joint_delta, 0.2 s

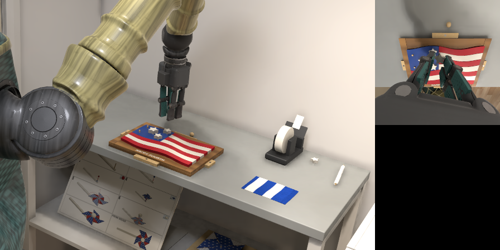R joints 142 25 7 105 -37 -43 58, 726 -351 101, 0 -1 -100, -64 -77 0, 22. Torso joints 615. Camera -892 -555 782, 91 8 -40, 13 -99 10

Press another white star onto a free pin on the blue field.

R499458523528520525548478 T501
